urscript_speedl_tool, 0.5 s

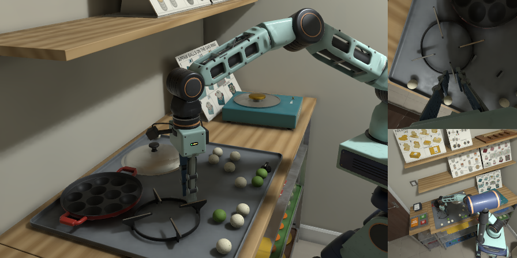R -24 517 818, 0 100 0, -37 0 93, 22. Base. Camera 595, -1 39 92, 100 2 0

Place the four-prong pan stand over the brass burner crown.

speedl(in_tool([0.000, 0.000, 0.029, -0.01, 0.01, -0.01]), a=5)
rq_move(215)
set_base([0.000, 0.000, 0.000])
